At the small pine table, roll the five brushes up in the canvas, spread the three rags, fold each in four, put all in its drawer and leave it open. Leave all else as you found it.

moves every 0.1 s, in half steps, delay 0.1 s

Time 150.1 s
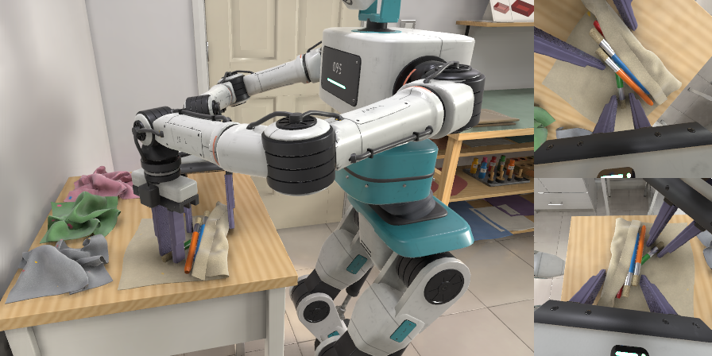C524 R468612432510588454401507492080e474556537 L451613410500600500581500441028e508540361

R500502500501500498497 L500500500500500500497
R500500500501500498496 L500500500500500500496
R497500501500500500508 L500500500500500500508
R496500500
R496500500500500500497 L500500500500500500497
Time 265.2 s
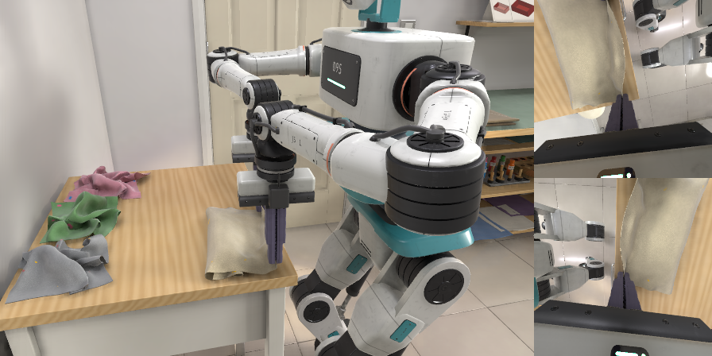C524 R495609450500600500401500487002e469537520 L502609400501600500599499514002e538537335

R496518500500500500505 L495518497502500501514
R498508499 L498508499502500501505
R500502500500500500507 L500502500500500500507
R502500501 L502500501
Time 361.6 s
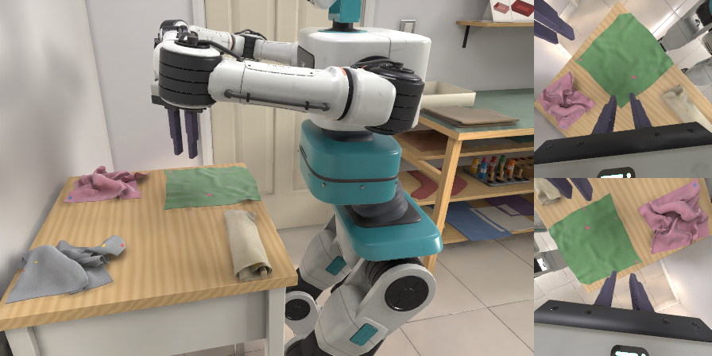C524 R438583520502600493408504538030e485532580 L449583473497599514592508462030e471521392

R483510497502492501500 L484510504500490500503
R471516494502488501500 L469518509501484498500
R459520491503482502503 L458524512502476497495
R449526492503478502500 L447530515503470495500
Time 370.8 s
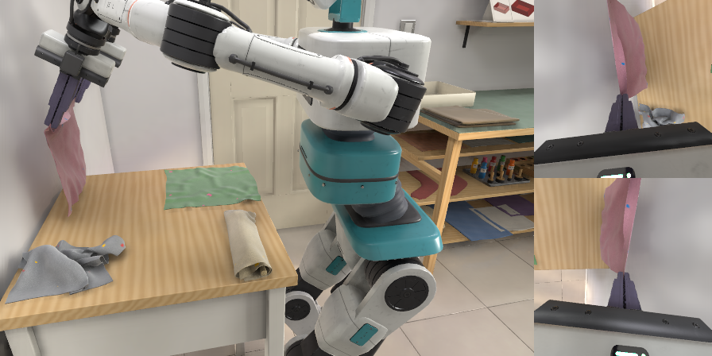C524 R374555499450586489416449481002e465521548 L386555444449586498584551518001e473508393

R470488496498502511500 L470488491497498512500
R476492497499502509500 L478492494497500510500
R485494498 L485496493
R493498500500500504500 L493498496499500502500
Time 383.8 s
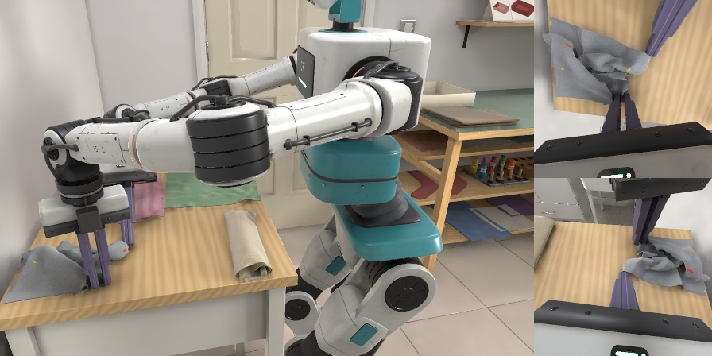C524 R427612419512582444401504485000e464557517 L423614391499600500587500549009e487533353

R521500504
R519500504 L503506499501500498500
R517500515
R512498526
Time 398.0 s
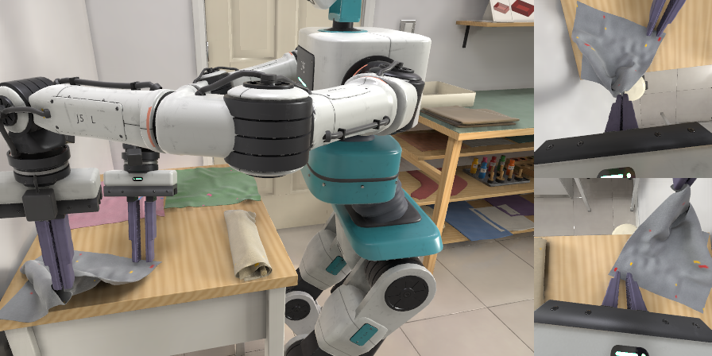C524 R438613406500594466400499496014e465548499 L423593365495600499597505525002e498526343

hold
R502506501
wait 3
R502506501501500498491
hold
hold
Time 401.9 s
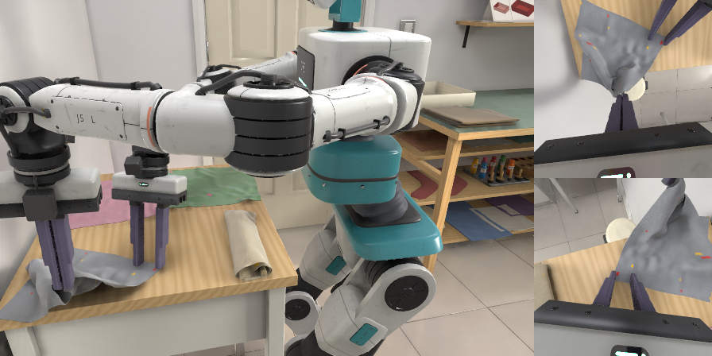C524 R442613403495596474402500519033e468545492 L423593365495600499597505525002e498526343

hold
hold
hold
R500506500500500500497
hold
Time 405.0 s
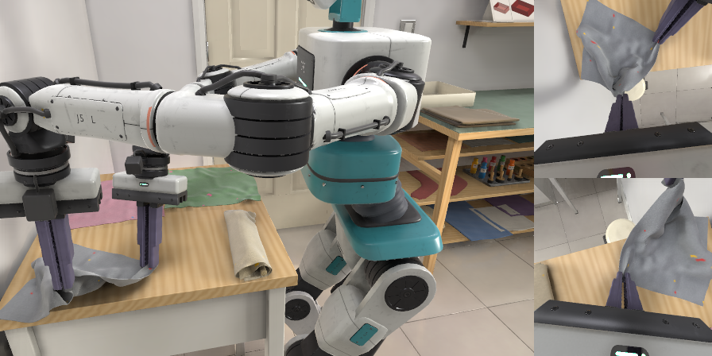C524 R442613403494596474402499519006e467546492 L423593365495600499597505525002e498526343

hold
hold
hold
R499506502500500500495
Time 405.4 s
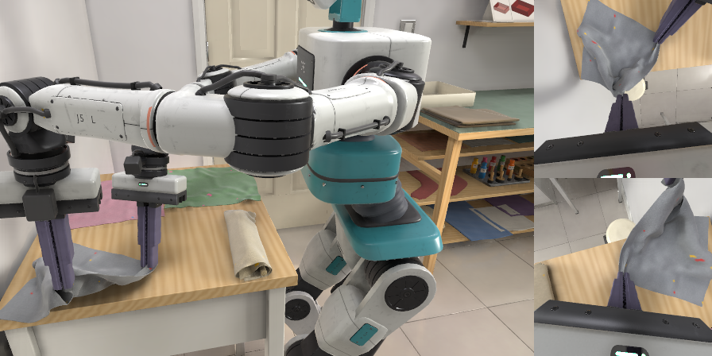C524 R442613403495596474402500519002e468546492 L423593365495600499597505525002e498526343

hold
hold
hold
hold
hold
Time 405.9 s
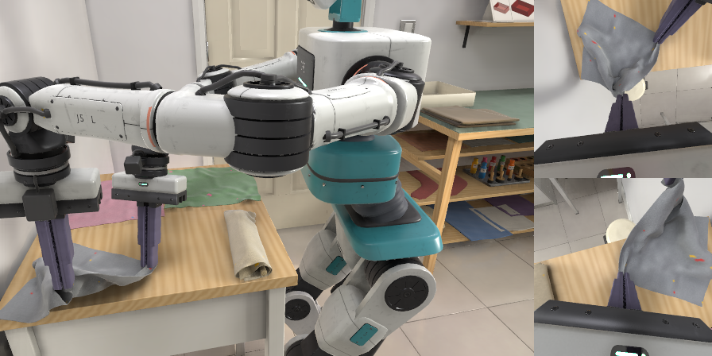C524 R442613403495596474402500519002e467546492 L423593365495600499597505525002e498526343

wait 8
R494496506502498501500 L499494502499500502500
R487484511502496504500 L497484501
R476464516501494505500 L497470501500500504500
R469448521500492507500 L498458503500502504500
R463436527501490510500 L498450503499502506500e505476499
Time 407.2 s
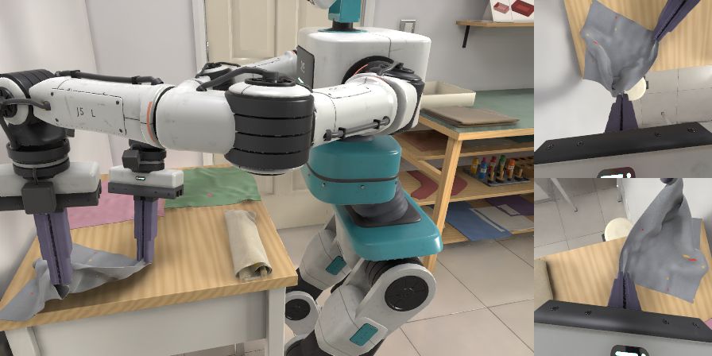C524 R439609405493596474401497516002e466543494 L423590365493600499597507525002e499525342

R460430532503490511500 L497448505499502506500e508476498
R461428530504490509500 L497446505499502506500e504478500
R462430531504488509500 L497448505499502506500
R464430532505488510500 L498450508498502508500
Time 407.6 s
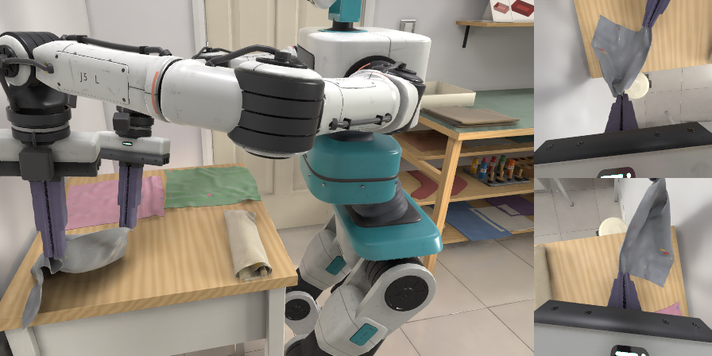C524 R430594411488596475401490509002e464535499 L422578366488599498596512523002e500520342

R466428533505490510500 L499450513498500508500
R468424534507490511500 L499446518498500508500
R466422538508490510500 L499446521498502508500
R467424539510490511500 L500446523498502508500
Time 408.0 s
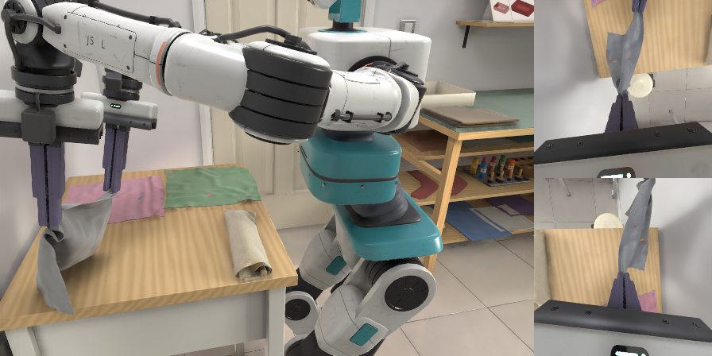C524 R423578418482596478402482500002e463526502 L422567369482598496596518523002e501516342

R471428536510488511500 L502450524498502508500
R475438534508490510500 L502458524498502508500e501478505
R479450531508492507500 L500464523499500506500e501482505
R484462530508492507500 L503472523500500504500e501484505
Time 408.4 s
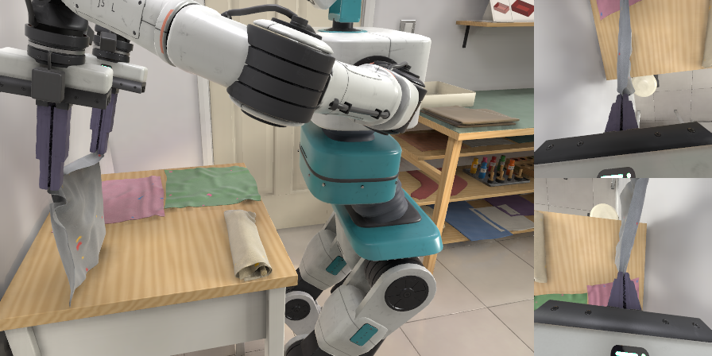C524 R416562426477596482404475490002e464516504 L422556374476597494595524521002e501512343

R488472528507492504500 L506476520500500504500
R491478527507492504500 L508478521500500504500
R492480525507492504500 L509482520
R493486519505494503500 L508488514499500502500
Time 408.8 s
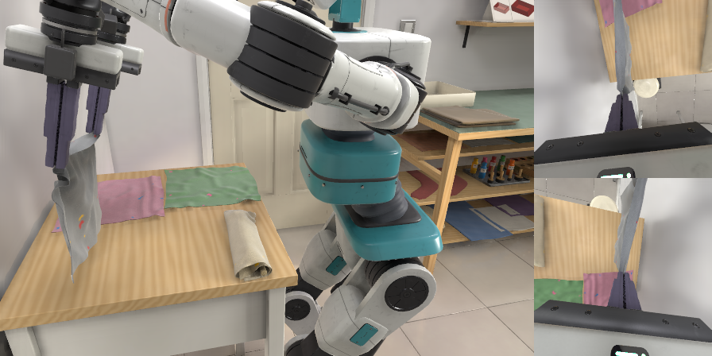C524 R414556432475596485405472484002e464512506 L423551378473596494594528521002e501509344

R494492513 L505492508
R496496507502498501500 L502496504
hold
hold
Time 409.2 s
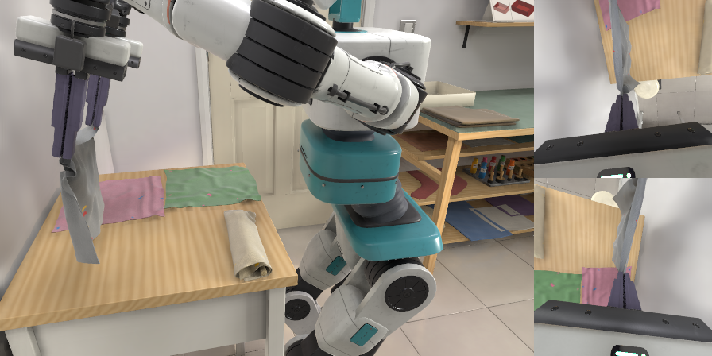C524 R412553435473595486407471479002e464511508 L424548382472596494593529521002e501508345

hold
hold
hold
hold
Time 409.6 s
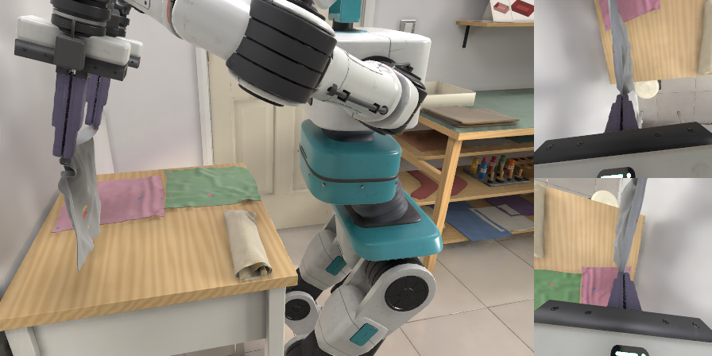C524 R412553435473595486407471479002e464511508 L424548382472596494594529521002e501508345

hold
hold
hold
hold
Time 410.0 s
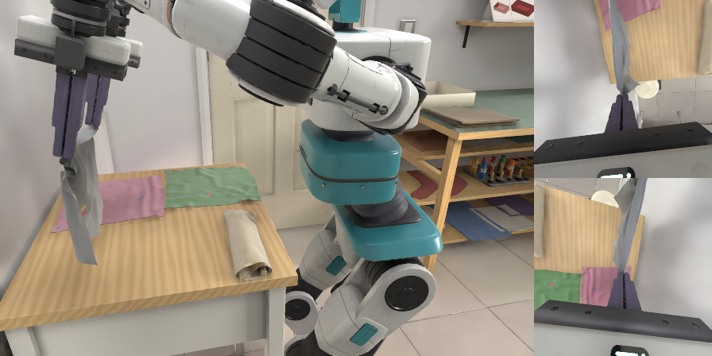C524 R412553435473595486407471479002e464511508 L424548382472596494594529521002e501508345

hold
hold
hold
hold
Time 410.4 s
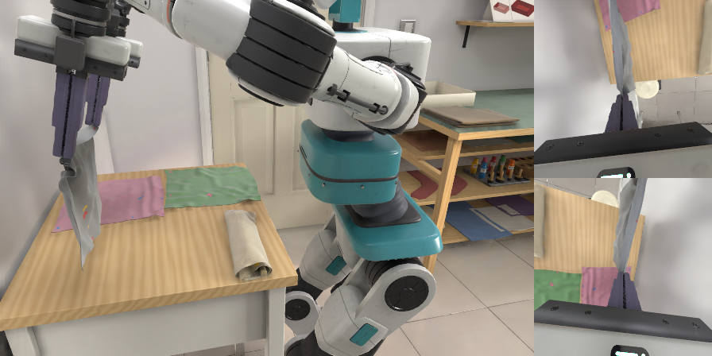C524 R412553435473595486407471479002e464511508 L424548382472596494594529521002e501508345

hold
hold
hold
R495502501502502501500 L493502496499500502500
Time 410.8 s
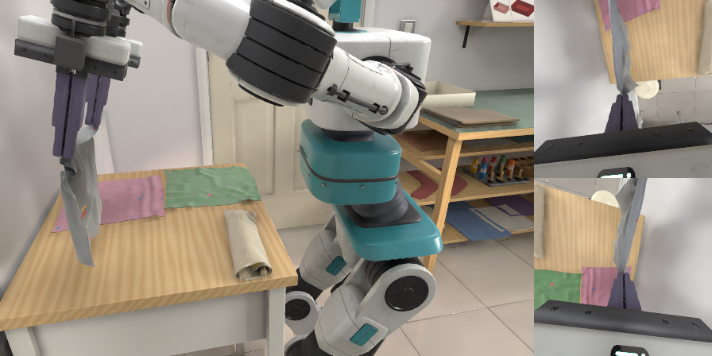C524 R412553435473595486407471479002e464511508 L424548382472596494594529521002e501508345

R487506499502502504500 L485504493
R479510496 L477506491500500504500
R473512498504502505500 L473508491
R475514499504502505500 L475510492500500504500
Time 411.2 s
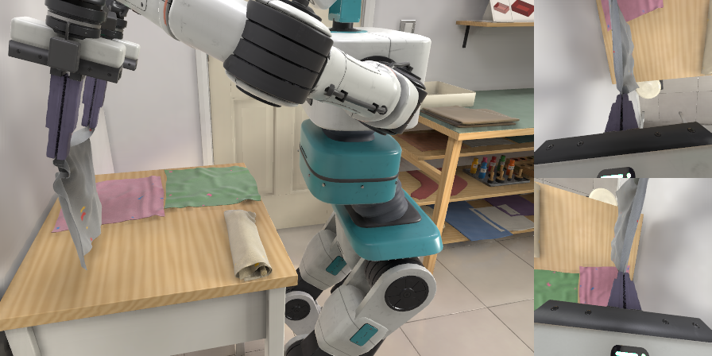C524 R410554435472595487407470479002e465511506 L421549381470595494593530520002e500508345

R482518499504500505500 L481514493
R493524500 L493520496
R502530504 L505526499
R509538505501502498500 L514534499499498497500
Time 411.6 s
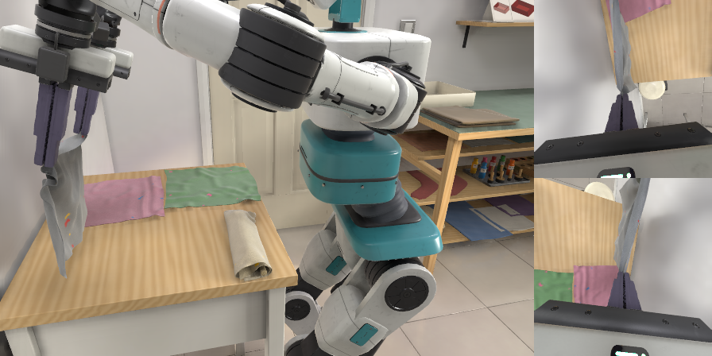C524 R406557434469595489408468479002e465513504 L418552381468595494593532520002e499510346

R515540507 L522540499
R524542507500500496500 L531542503500500496500
R534542509501500494500 L541544506501500494500
R542542511502500492500 L550544507500500493500e521514480
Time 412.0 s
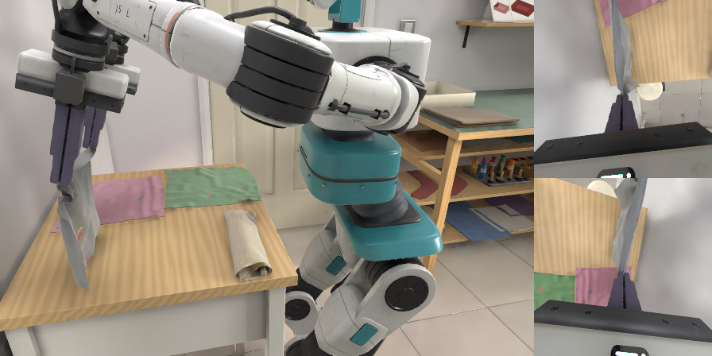C524 R410566435471595489407469479002e463517508 L422560382470595494593530521002e501513343

R548542513503500490500 L556546508501500491500e523510481
R550542514503500490500 L558546509502500492500
R550544514504500493500e494528522 L556548508502500492500
R552542515504500493500 L558548509501500491500
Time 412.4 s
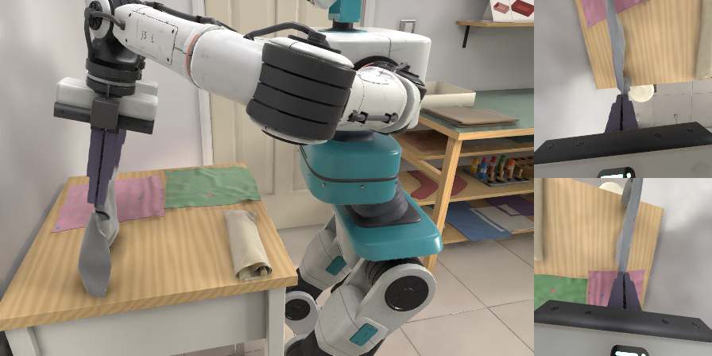C524 R420574437476597490406475479002e461521514 L434569384475597495594526521002e506516338

R553542513502500492500 L559546510501500491500
R553542513502502492500 L559546510501500491500
R553542513502500492500 L559548510502498492500
R553542513502500492500 L559548510502498492500
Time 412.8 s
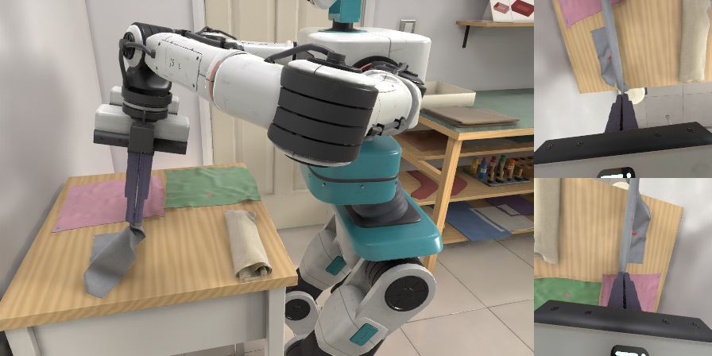C524 R429582440480598491405479478002e460526519 L444578386479598496595521521002e511520335

R551542512502500492500 L558548509501500491500
R547542512504500493500 L553546509500500493500
R544542513504500493500 L550546509501500494500e517510491
R542542511501500494500 L549548508501500494500
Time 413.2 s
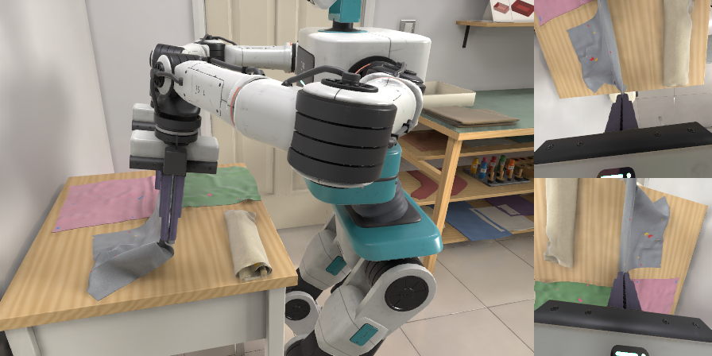C524 R442592442485599493404484478002e460531522 L458589389484599497596516521002e515524332

R540542510501502494500 L547548507502500492500
R536542510503502495500 L545550506
R534542509505500496500 L543548507501500494500
R531540507505500496500 L536544506500500493500
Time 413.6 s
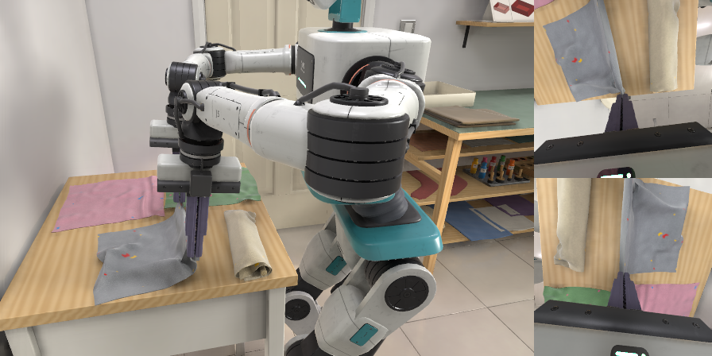C524 R450601444489599494403488479002e460536524 L468599392488599498597512522002e518527331

R526536507503500495500 L530540504
R522530506502500497500 L526534504500500496500
R517526506504500498500 L522530502
R516524505 L518526501
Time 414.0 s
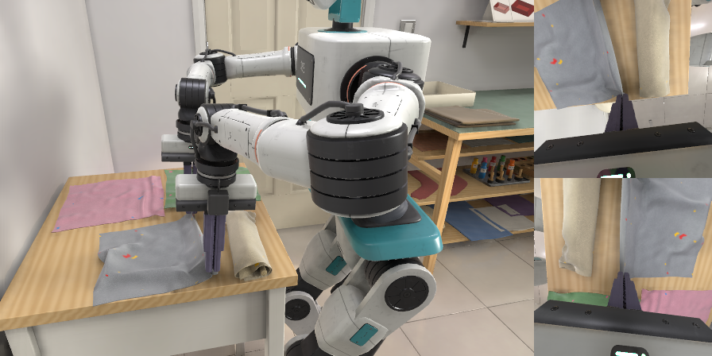C524 R456608446492600496403491478002e460540524 L474608393491600498597509522002e519530330

R514522504504500498500 L516524500499500497500
R510518503 L512518500
R505512503 L507512500
R503506502
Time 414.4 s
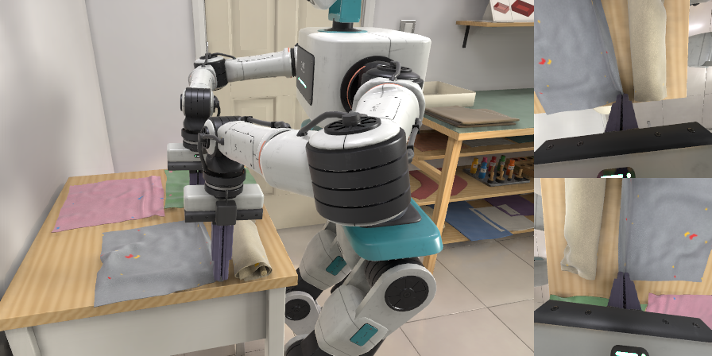C524 R458613446493600498403493478002e460542523 L477613394492600499597508522002e519532330

R503504502 L504504498
hold
L501502498
L501502498
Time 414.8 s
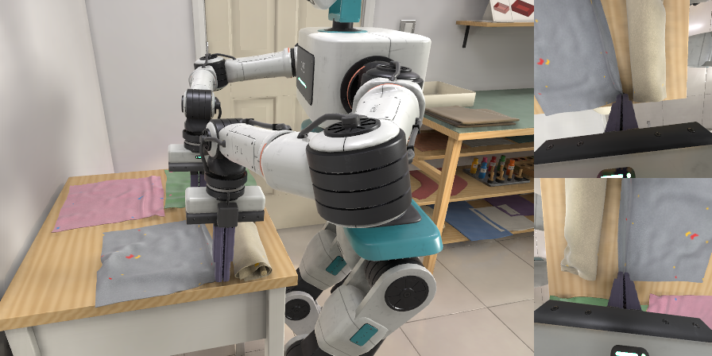C524 R459613446493600498403493478002e460542523 L478613394492600499597508522002e519532330

R501506503
R501508503503500499514 L501504498501500498514
R501510503503500499506 L501506498501500498505
R501510503501500498510 L502506497498500499507
R503510502
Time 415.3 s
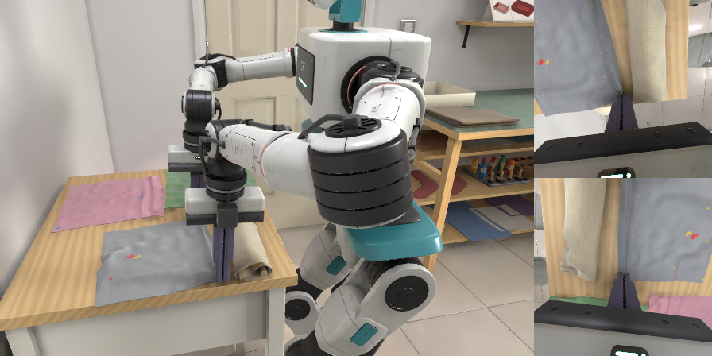C524 R459613446493600498403493478007e461542523 L478614394493600499597507522002e519532330

R504504500500500500512 L503506499498500499510
R506504501 L504504500
R508504502502500501506 L504502500501500498500
R509504501 L504502500
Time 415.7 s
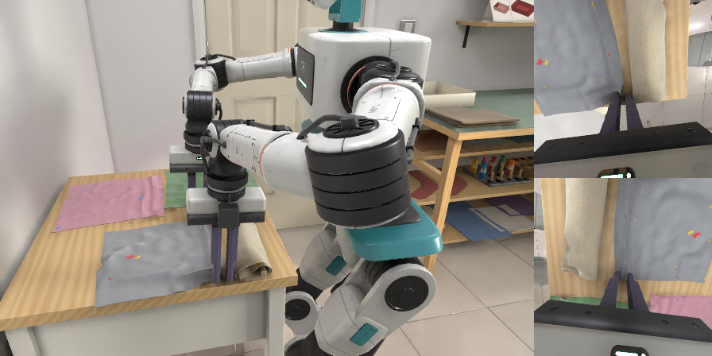C524 R459614447493600498403493478018e461543523 L478614394492600498597508522012e519533330

R509504501500500500507 L504502500
R509504501 L506502501
R509504501500500500506
R511504502
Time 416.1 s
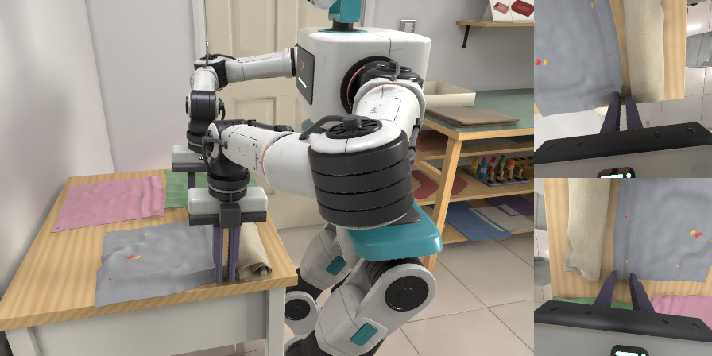C524 R461613447493600498403492478037e461542523 L479614394493600499597507522012e519533330

R511504502
R509504501
R509504501
R509504501
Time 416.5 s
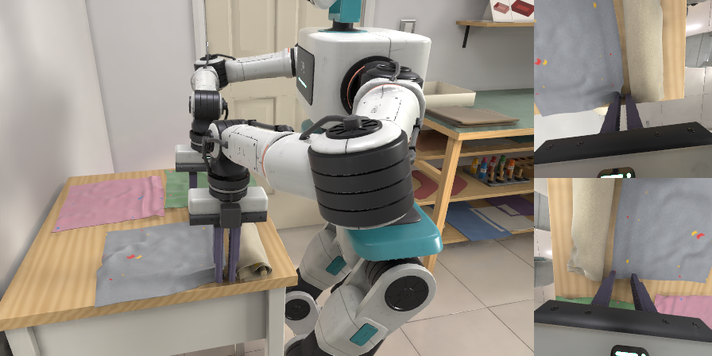C524 R462613447493600498403492478037e461543523 L479614394493600499597507522012e519533330

hold
R504496500 L500494500
R503486499 L498484499
R497470498 L496470500
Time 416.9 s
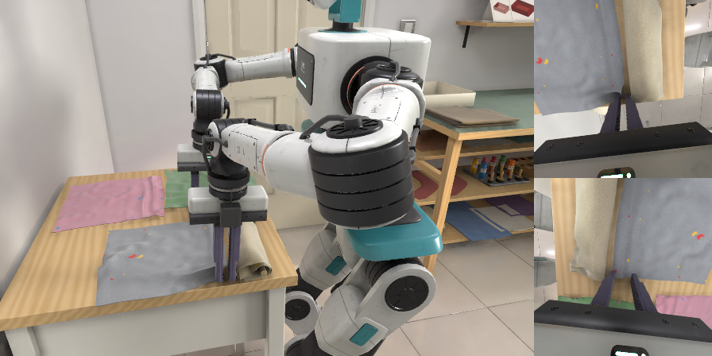C524 R463613448493600498403493478037e460542523 L479613394493600499597507522012e519532330

R492460498 L494460499e502480501
R490456497 L492456498
R488456497501500498503 L489456498500500500504
R476456497499500497500 L480458498
